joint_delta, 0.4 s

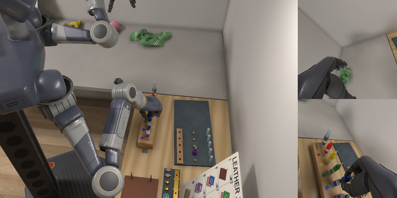R joints 70 65 -85 129 47 -82 43, 414 -201 137, 0 0 -100, 99 15 0, 5, tips 15 32 124, 16 60 126, 6 45 63, -10 43 56, -22 42 51. L joints -32 100 49 98 -70 -112 -56, 478 262 381, 0 0 -100, -100 0 0, 96, tips 15 12 123, 21 -106 124, 4 -106 125, -13 -107 122, -28 -104 102. Torso joints 510. Base. Camera 97 -908 1041, 28 63 -72, 91 -40 0

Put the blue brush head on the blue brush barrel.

R511486478497481514493495t503511496i501489496m500499500r500499500l501499501 B500500500
